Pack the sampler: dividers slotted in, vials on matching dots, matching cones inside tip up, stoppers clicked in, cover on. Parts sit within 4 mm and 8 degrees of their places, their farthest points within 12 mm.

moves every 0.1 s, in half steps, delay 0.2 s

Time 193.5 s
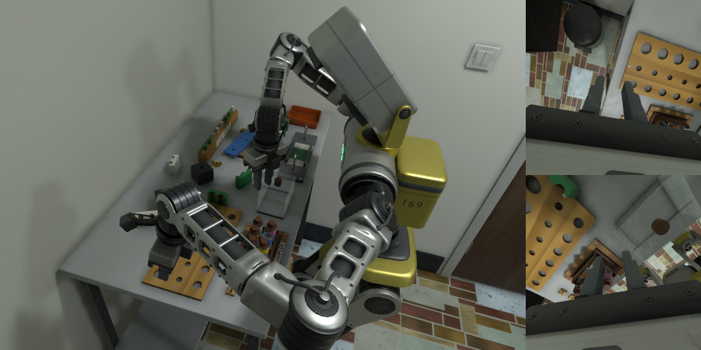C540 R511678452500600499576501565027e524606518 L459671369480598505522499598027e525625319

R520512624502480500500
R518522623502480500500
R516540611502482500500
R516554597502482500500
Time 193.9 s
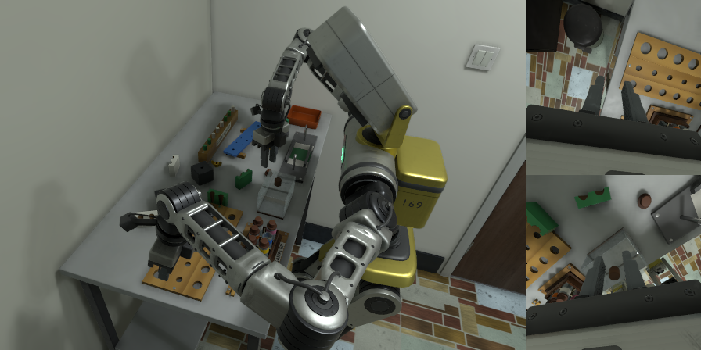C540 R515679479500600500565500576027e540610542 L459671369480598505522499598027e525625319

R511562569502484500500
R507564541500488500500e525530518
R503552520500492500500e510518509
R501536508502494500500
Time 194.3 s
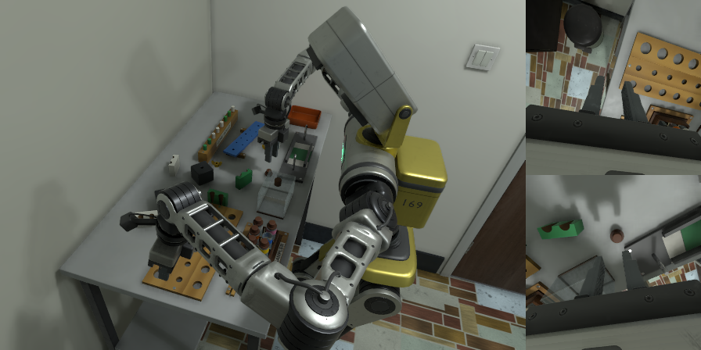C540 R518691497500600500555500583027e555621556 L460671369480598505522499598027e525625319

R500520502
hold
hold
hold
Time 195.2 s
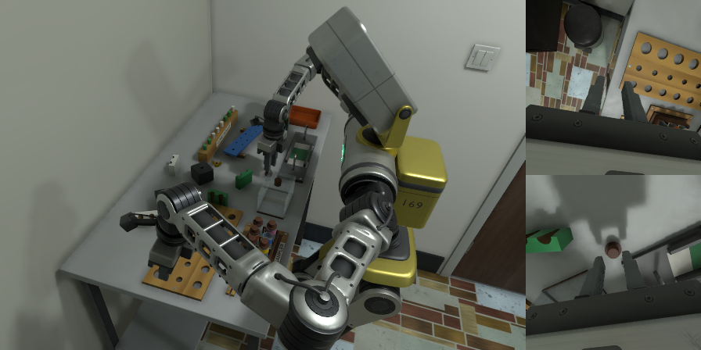C540 R518703499500600500552500585027e554627557 L459671369480598505522499598027e525625319

hold
hold
hold
R500500500500500500473
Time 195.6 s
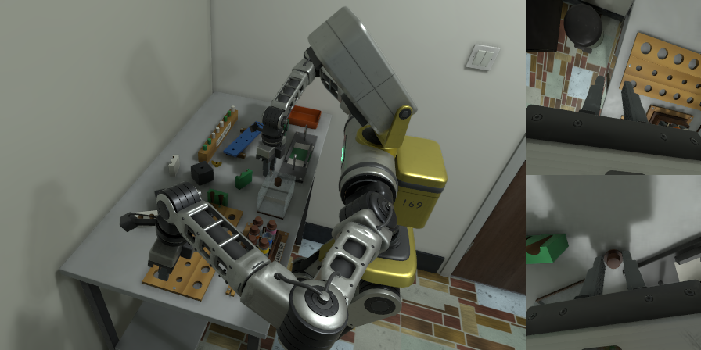C540 R517707499500600500552500585027e554629557 L459671369480598505522499598027e525625319

hold
hold
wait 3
R500472498500502500500
R499442496500506500500
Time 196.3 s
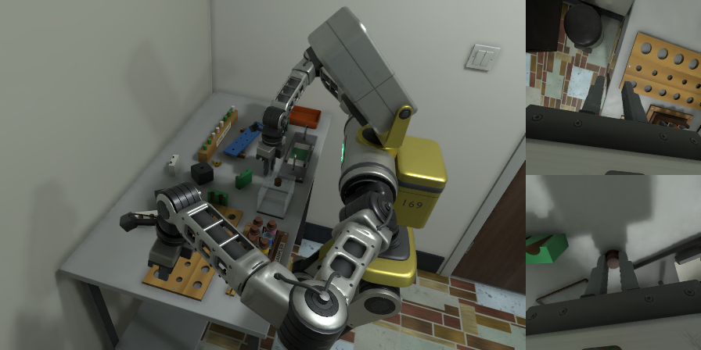C540 R517707499500600500552500585017e554629557 L459671369480598505522499598027e525625319

R500420486500510500500
R499412470500514500500e491452485
R499410443502516500500e466440467
R497416419502516498500e443440449
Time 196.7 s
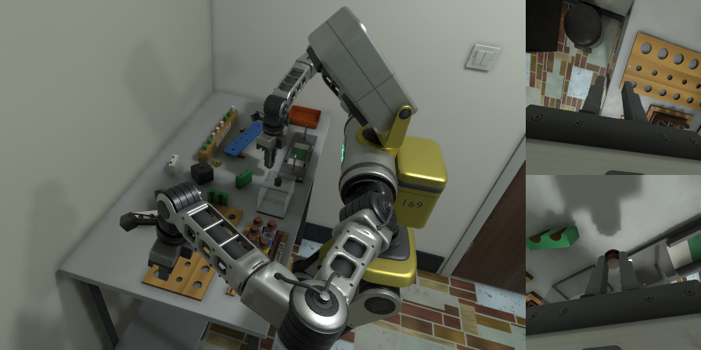C540 R517694497500600499557501582017e555625557 L460671369480598505522499598027e525625319

R496434399500516498500e430444432
R496454387498518500500e426448419
R497474381498518500500e424458405
R496486377498518500500e426468395
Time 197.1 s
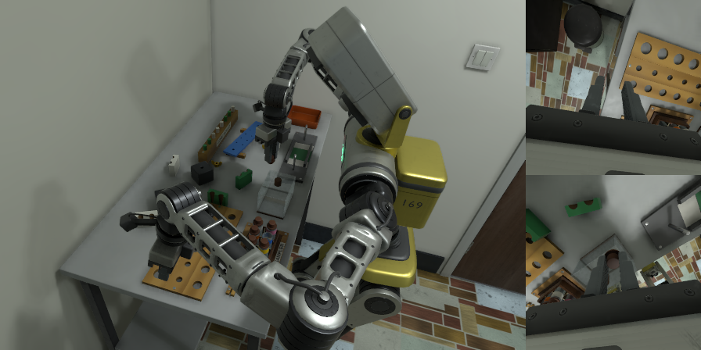C540 R517678478500600500567500575017e544612547 L459671369480598505522499598027e525625319

R494494375498518500500e435474387
R494498375498518500500
R496502375498516500500
R496506377500516500500
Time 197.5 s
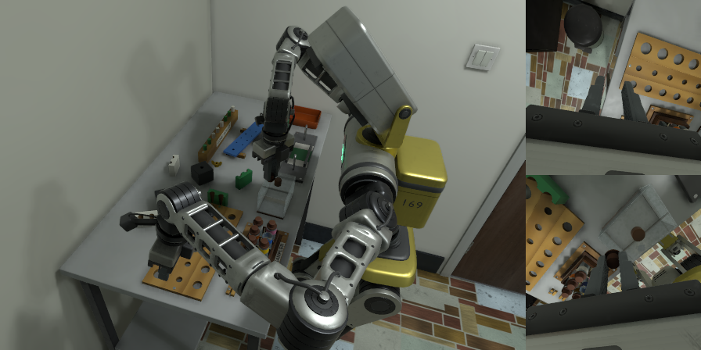C540 R516675451500600500576500565017e529604524 L459671369480598505522499598027e525624319

R495516383498516500500
R495526395498516500500
R495540422498514500500
R496550450498512502500
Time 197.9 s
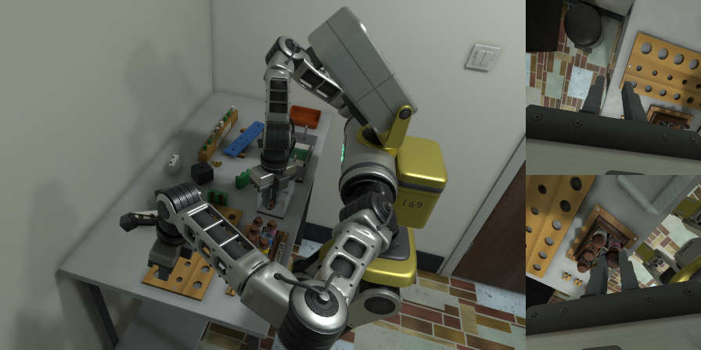C540 R515677425501600500584499555017e520603497 L459671369480598505522499598027e525624319

R496548474498508502500
R496536490
R498518498500502500500
hold
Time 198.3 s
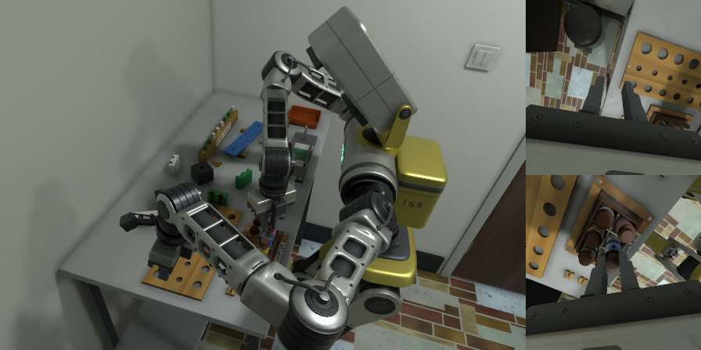C540 R515687415500600500588500548017e518607484 L459671369480598505522499598027e525625319

hold
R500508502
R500516502
R500520502
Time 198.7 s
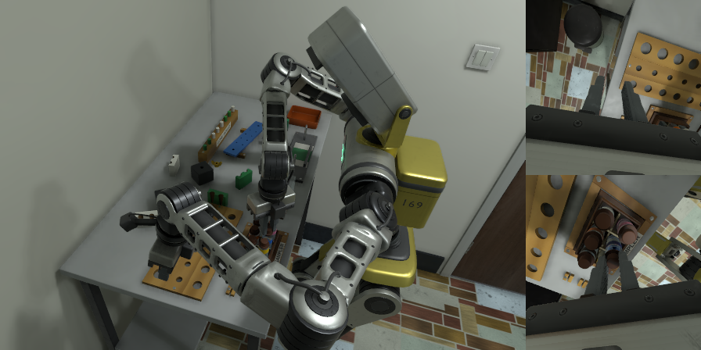C540 R515688415500600500588500548017e518608483 L459671369480598505522499598027e525625319

R500518502
R500520500
R500522500
R500528500
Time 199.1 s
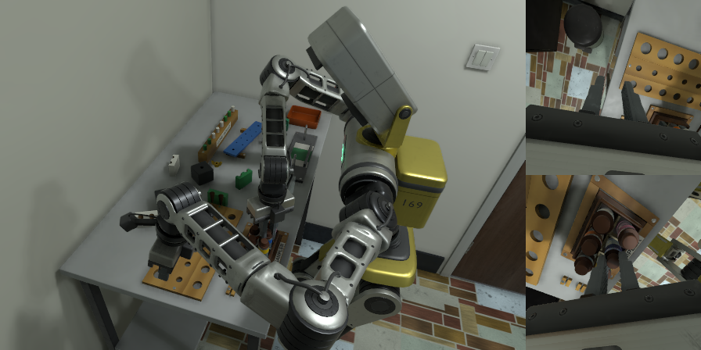C540 R515692416500600500588500548017e517610483 L460671369480598505522499598027e525625319

R500536500
R500540502
R500542502
hold
hold
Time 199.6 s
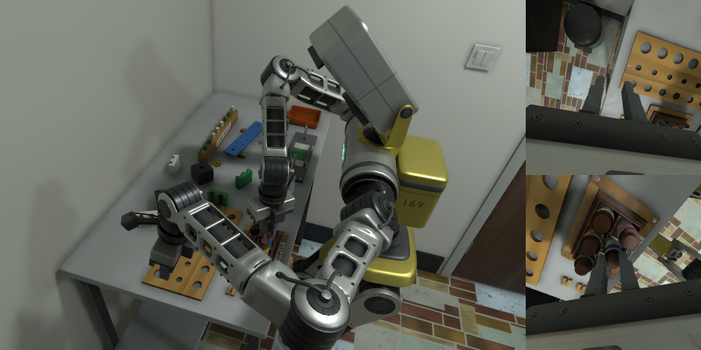C540 R515692416499600500588501547017e517610482 L460670369479598505522499598027e525624319

R500518502
R498498502
R498494502
R498494502
R500498502
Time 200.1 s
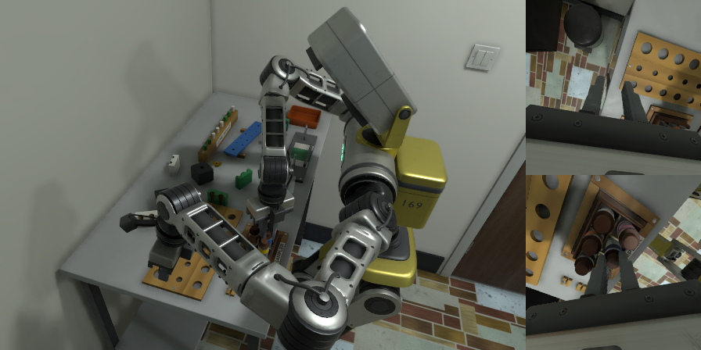C540 R514692416500600500588500548017e517610483 L459671369480598505522499598027e525625319

R500504500
hold
hold
hold
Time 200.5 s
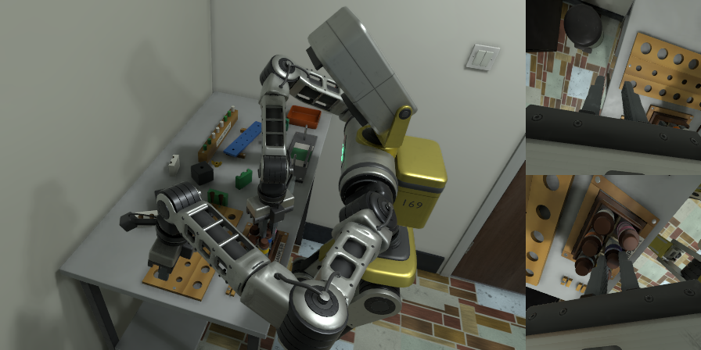C540 R515692416500600500588500548017e517610483 L459671369480598505522499598027e525625319

R498500502500498500510
hold
R500500500500500500500
hold
hold
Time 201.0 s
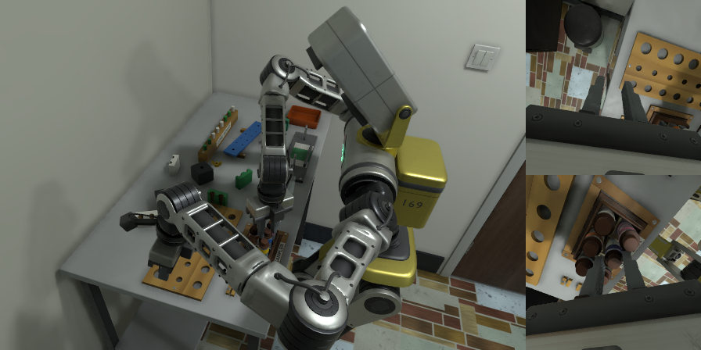C540 R514692416500600500588500548027e517610483 L459671369480598505522499598027e525625319

hold
R502476510500500500504
R504452524
R511454555
R517472588
R520482608
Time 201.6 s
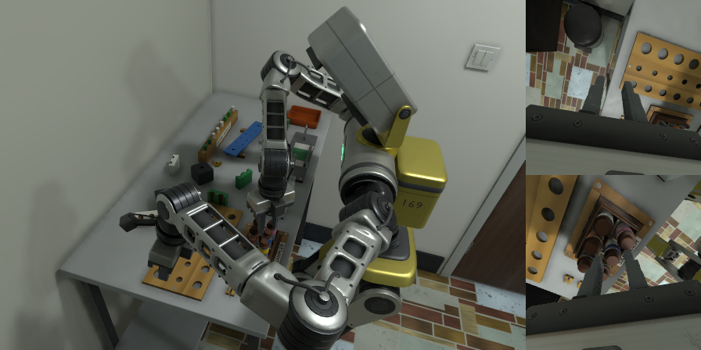C540 R515686418500600500588500548031e518607486 L459671369480598505522499598027e525625319

R521486616
R520488612502498500500
R519488604
R517490588
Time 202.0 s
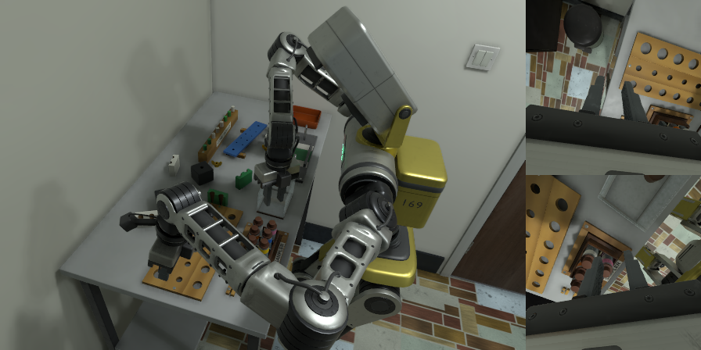C540 R519681440500600499588501548031e523602508 L459671369480598505522499598027e525625319

R512492573
R509494553
R506496536
R503500518
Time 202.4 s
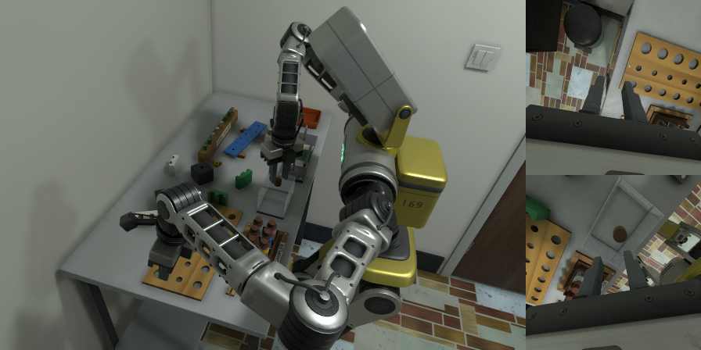C540 R522679459500600500587501549031e532601527 L460671369480598505522499598027e525625319

hold
hold
hold
R498518502
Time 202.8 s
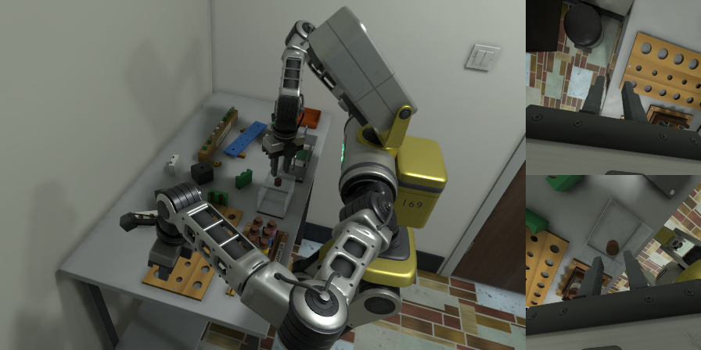C540 R523679464500600500587500549031e535602532 L459671369480598505522499598027e525625319

R497536505
R498542502
R498538500
R500530500
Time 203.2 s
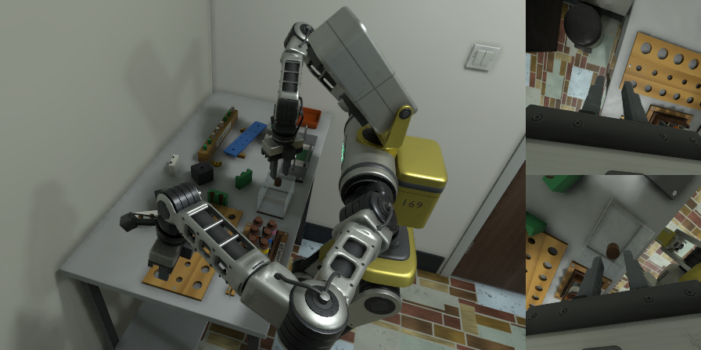C540 R523682465500600500587500549031e534604532 L460671369480598505522499598027e525625319

R500522500
R500512500
hold
hold
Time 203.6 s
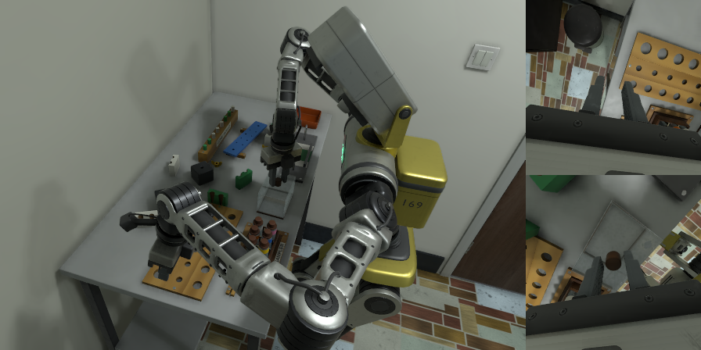C540 R523689465500600500587500549031e531607531 L459671369480598505522499598027e525625319

R500500500500500500469
hold
hold
hold
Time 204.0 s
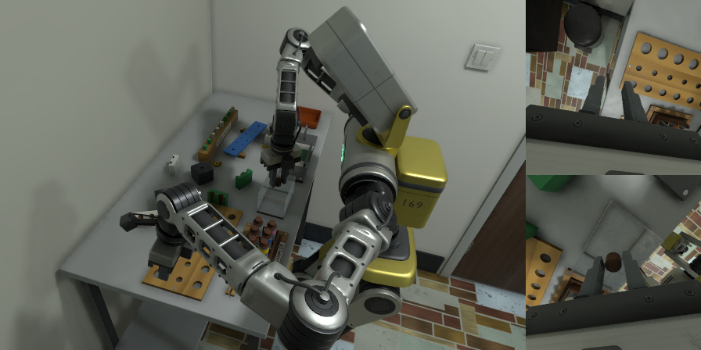C540 R523690465500600500587500549021e531607531 L459671369480598505522499598027e525625319

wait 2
R500472498
R499444496
R495422485
R491412467500498500500
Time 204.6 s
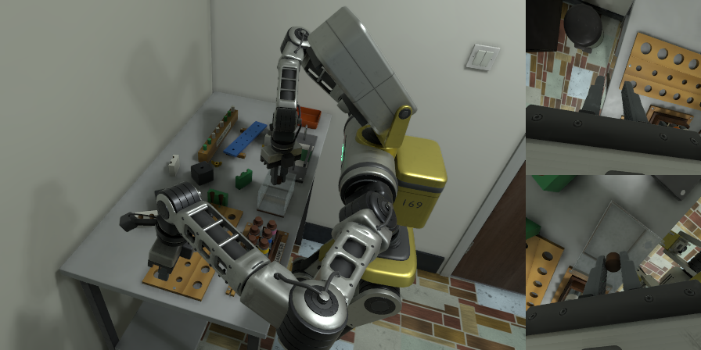C540 R523686465500600500587500549021e532606531 L459671369480598505522499598027e525625319

R484416438
R477430412500498500500e479460422
R475452395
R473474385498498500500
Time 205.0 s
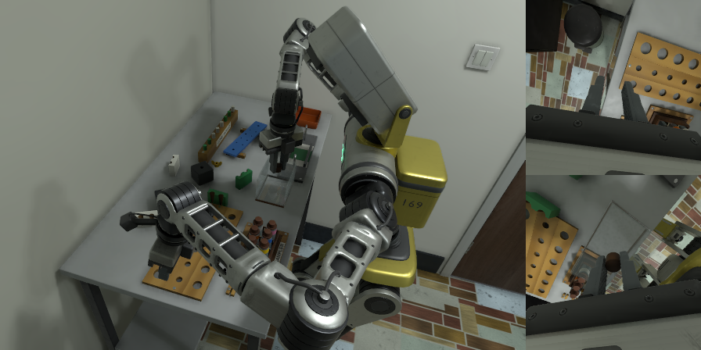C540 R520668455500600500587500550021e534599526 L460671369480598505522499598027e525625319

R471488387
R473494395
R477500411
R482508428
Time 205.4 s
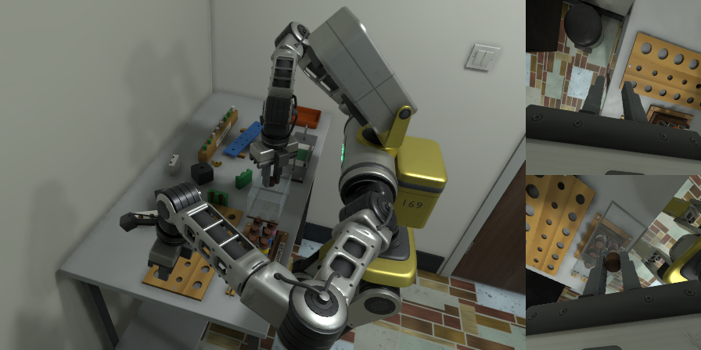C540 R514662431500600500586499551021e527595503 L459671369480598505522499598027e525625319

R487518456498498500500
R492524479
R497516492
hold
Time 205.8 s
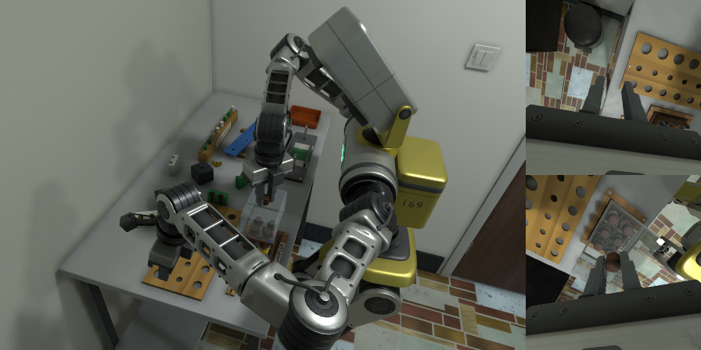C540 R511665417500600500586500552021e523597488 L459671369480598505522499598027e525625319

hold
hold
R498510502
R500522500502500502500
R500534500
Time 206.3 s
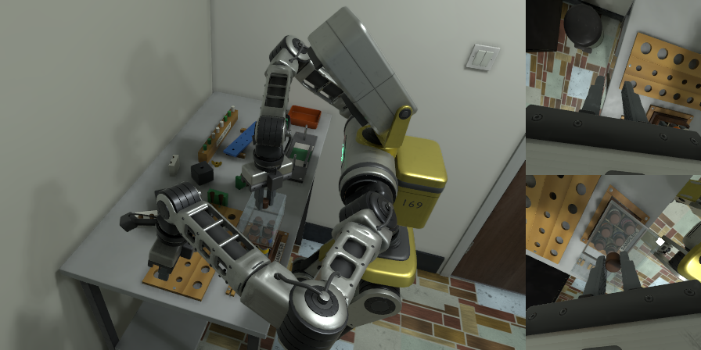C540 R511666417500600499586500552021e523598487 L459671369480598505522499598027e525625319

R500540500500500500500
R500544500
R500544500
R500544500
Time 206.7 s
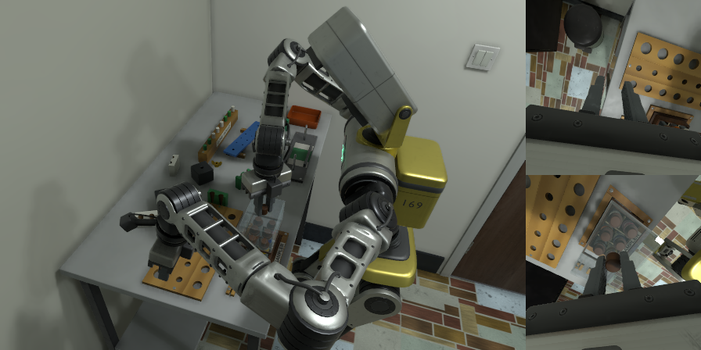C540 R511673417500600500586500552021e521600486 L460671369480598505522499598027e525625319

R500542500
R500534500
R502526500
R500514500
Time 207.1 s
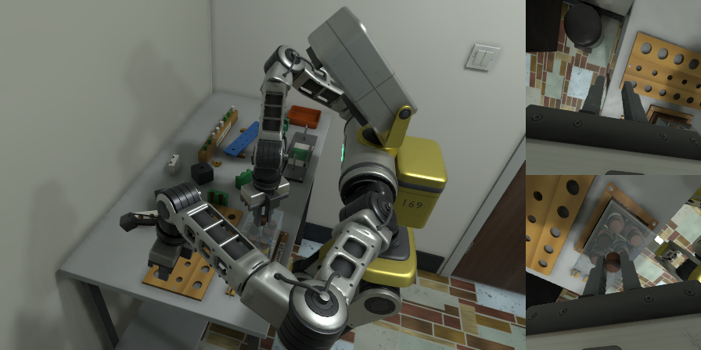C540 R511683417500600500586500552021e519604484 L459671369480598505522499598027e525625319

hold
R500500500
hold
R500502500500500500519
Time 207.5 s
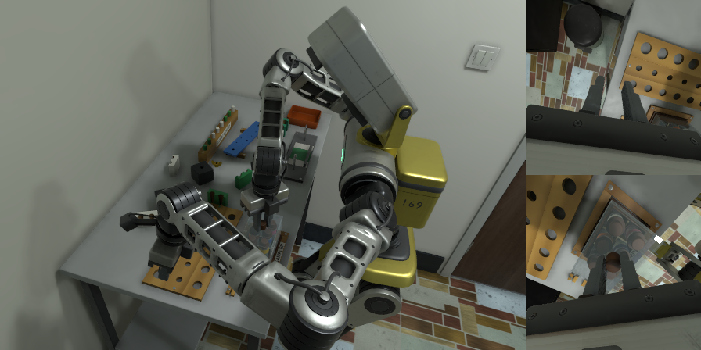C540 R511686417500600500586500551021e519606484 L459671369480598505522499598027e525625319

hold
R500500500
hold
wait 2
R499470504
